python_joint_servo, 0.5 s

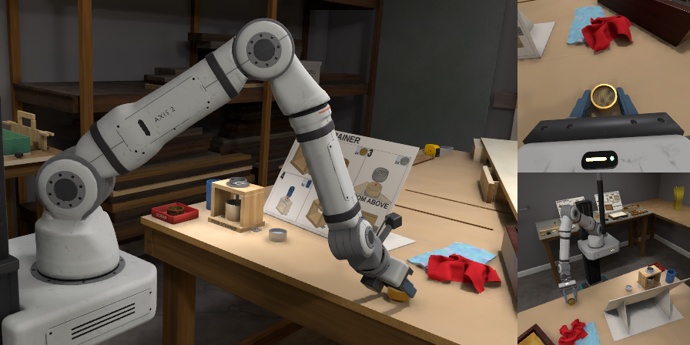R joints 52 47 110 120 37 25, 540 -418 28, 77 -14 -62, -17 -98 0, 47. Torso joints 499. Camera -486 -833 506, 77 60 -23, 62 -78 5
arm.servo_j([0.899, 0.820, 1.927, 2.097, 0.642, 0.440])
arm.gripper.move(0.047)
torso.move(0.499)

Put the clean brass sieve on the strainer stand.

arm.servo_j([0.814, 0.663, 2.030, 2.011, 0.622, 0.526])
arm.gripper.move(0.037)
